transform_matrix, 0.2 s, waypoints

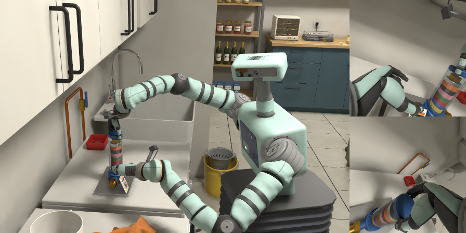R 635 -123 219, -1 0 -100, 32 -95 0, 53, tips 6 5 104, 21 71 105, 6 72 105. L 615 22 148, 14 -90 -40, -99 -15 0, 41, tips 13 -3 104, 12 -76 105, 5 -37 62. Base. Camera 641 1286 832, -16 -92 -36, -99 16 2
right matrix: 0.947 0.320 -0.008 0.635 0.320 -0.947 0.002 -0.123 -0.007 -0.004 -1.000 0.219; gripper: 0.053; thumb: 0.006 0.005 0.104; index: 0.021 0.071 0.105; middle: 0.006 0.072 0.105
left matrix: 0.061 -0.988 0.141 0.615 -0.398 -0.153 -0.904 0.022 0.915 -0.001 -0.403 0.148; gripper: 0.041; thumb: 0.013 -0.003 0.104; index: 0.012 -0.076 0.105; middle: 0.005 -0.037 0.062
base: 0.000 0.000 0.000

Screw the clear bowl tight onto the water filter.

right matrix: 0.738 0.674 -0.004 0.635 0.674 -0.738 0.003 -0.124 -0.001 -0.005 -1.000 0.220; gripper: 0.063; thumb: 0.008 0.001 0.104; index: 0.021 0.076 0.105; middle: 0.006 0.076 0.105
left matrix: 0.063 -0.986 0.152 0.613 -0.396 -0.165 -0.904 0.021 0.916 -0.003 -0.401 0.149; gripper: 0.040; thumb: 0.012 -0.002 0.104; index: 0.013 -0.075 0.105; middle: 0.005 -0.037 0.061
